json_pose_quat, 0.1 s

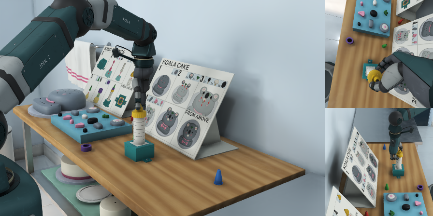R 612 239 955, -41 -44 -80, 54 58 -61, 38, tips 15 19 124, 21 72 125, 4 73 125. Base. Camera -116 -687 1285, 64 72 -27, 75 -66 1
{"arm": {"position": [0.612, 0.239, 0.955], "rotation": [0.118, -0.347, -0.882, 0.297], "gripper": 0.038, "thumb": [0.015, 0.019, 0.124], "index": [0.021, 0.072, 0.125], "middle": [0.004, 0.073, 0.125]}, "base": [0.000, 0.000, 0.000]}

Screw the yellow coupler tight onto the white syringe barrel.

{"arm": {"position": [0.615, 0.236, 0.954], "rotation": [0.185, -0.550, -0.773, 0.258], "gripper": 0.024, "thumb": [0.017, 0.030, 0.122], "index": [0.021, 0.067, 0.124], "middle": [0.004, 0.069, 0.124]}}
